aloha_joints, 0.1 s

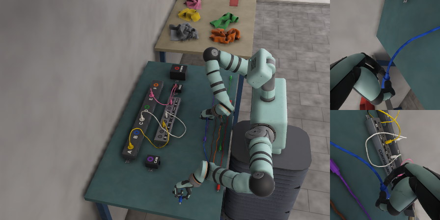R joints 125 25 -103 132 114 -114 161, 340 -55 956, 2 -41 -91, 100 -1 2, 3, tips 13 27 90, 17 48 92, 6 37 53. L joints 79 118 -96 138 47 -63 78, 384 473 946, 4 47 -88, -100 -1 -5, 3, tips 15 -28 90, 15 -49 92, 6 -38 52. Torso joints 229. Base. Camera 200 1240 2275, 21 -69 -69, -97 -24 -5
[1.375, 2.052, -1.681, 2.404, 0.828, -1.106, 1.367, 0.04, 0.015, -0.028, 0.090, 0.015, -0.049, 0.092, 0.006, -0.038, 0.052, 2.174, 0.444, -1.800, 2.307, 1.982, -1.987, 2.818, 0.04, 0.013, 0.027, 0.090, 0.017, 0.048, 0.092, 0.006, 0.037, 0.053, 0.229, 0.000, 0.000, 0.000]

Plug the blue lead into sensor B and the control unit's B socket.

[1.434, 1.965, -1.611, 2.410, 0.993, -1.186, 1.431, 0.00, 0.016, -0.043, 0.081, 0.019, -0.034, 0.081, 0.006, -0.038, 0.052, 2.131, 0.522, -1.719, 2.280, 1.927, -1.964, 2.769, 0.00, 0.015, 0.034, 0.086, 0.017, 0.040, 0.087, 0.006, 0.037, 0.053, 0.228, 0.000, 0.000, 0.000]
